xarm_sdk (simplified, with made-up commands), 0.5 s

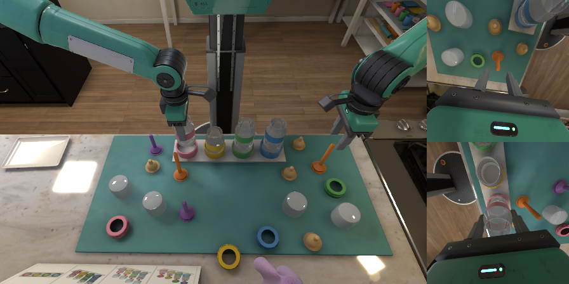R 454 -134 133, -1 3 -100, 100 0 -1, 58. L 514 289 161, 0 -1 -100, -100 0 0, 40. Base. Camera 905 -28 668, -60 -3 -80, -2 100 -2
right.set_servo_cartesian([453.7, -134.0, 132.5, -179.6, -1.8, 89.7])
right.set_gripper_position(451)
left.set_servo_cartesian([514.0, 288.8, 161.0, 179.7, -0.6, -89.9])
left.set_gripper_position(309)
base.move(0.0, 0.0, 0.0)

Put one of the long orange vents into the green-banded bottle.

right.set_servo_cartesian([452.3, -135.5, 114.8, -179.9, -0.3, 89.8])
right.set_gripper_position(388)
left.set_servo_cartesian([514.1, 289.1, 160.9, 179.9, -0.5, -89.9])
base.move(-0.1, -0.1, 0.0)
